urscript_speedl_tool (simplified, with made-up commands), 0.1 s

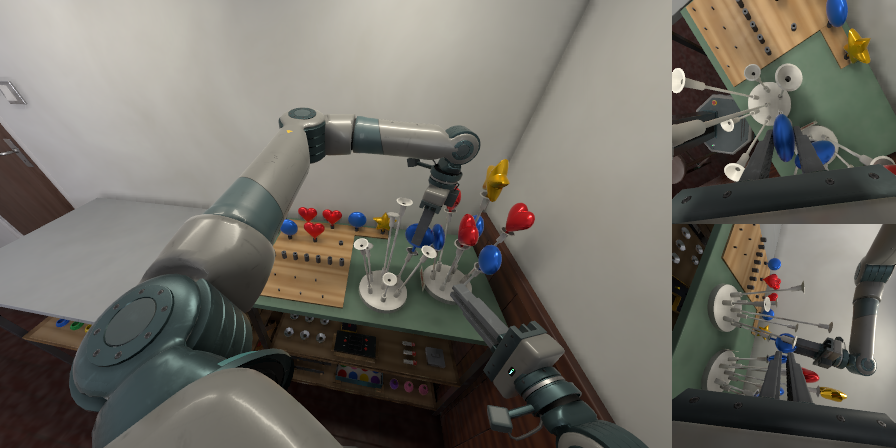R 262 410 283, -21 12 97, -2 -99 12, 9. L 237 424 482, -11 99 -4, 53 9 85, 35. Base. Head 46 38. Camera 650, 0 62 79, 100 0 0

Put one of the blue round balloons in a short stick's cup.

right: speedl(in_tool([0.000, 0.000, 0.000, 0.00, 0.00, 0.00]), a=5)
right: rq_move(236)
left: speedl(in_tool([0.002, -0.007, 0.038, -0.06, 0.04, -0.01]), a=5)
left: rq_move(186)
set_base([0.000, 0.000, 0.00])
set_head([0.00, 0.00])
